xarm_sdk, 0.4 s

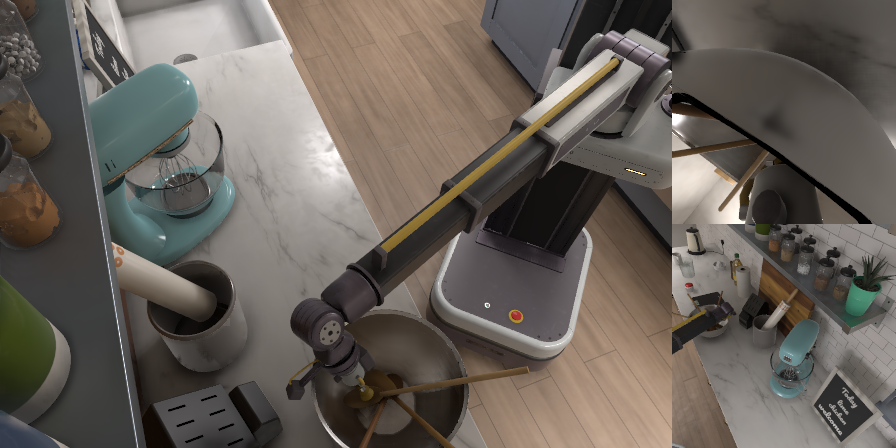R 868 -248 63, 10 51 -85, -38 -77 -51, 40. Camera 1151 -175 1012, -51 -24 -83, -41 91 0
arm.set_servo_cartesian([867.8, -247.6, 63.5, -149.0, 6.4, -22.1])
arm.set_gripper_position(850)

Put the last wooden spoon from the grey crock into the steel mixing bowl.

arm.set_servo_cartesian([868.8, -277.8, 123.5, -148.5, 4.9, -22.8])
